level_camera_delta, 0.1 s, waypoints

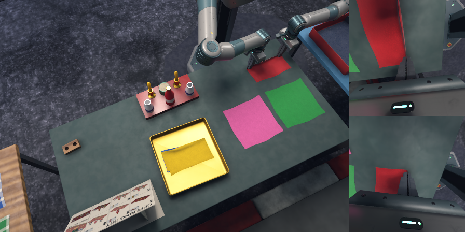R 414 1254 874, 0 100 0, -41 0 91, 2. L 610 1254 959, 0 100 0, -41 0 91, 2. Base. Camera 1274, -4 92 40, 100 4 0

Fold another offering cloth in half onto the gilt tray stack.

R505457488500498500501 L505457488500500500501 B500500500
